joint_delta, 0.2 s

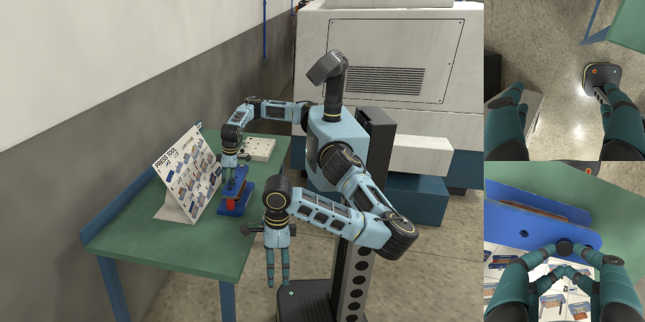R joints 90 33 -90 108 -95 88 164, 443 -70 1000, 10 0 -100, -3 100 0, 20, tips 18 -18 131, 19 19 131, -19 6 127, -19 -6 127. L joints 122 110 -99 119 -89 113 -79, 299 481 1080, 0 0 -100, 0 -100 0, 112, tips 19 66 131, 19 -66 131, -19 -66 131, -19 66 131. Torso joints 732. Base. Camera 379 1137 1738, 0 -88 -47, -100 1 -3

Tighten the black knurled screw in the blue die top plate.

R501500501500503500470487t500499500i500501500m500501500r500499500 B500500500
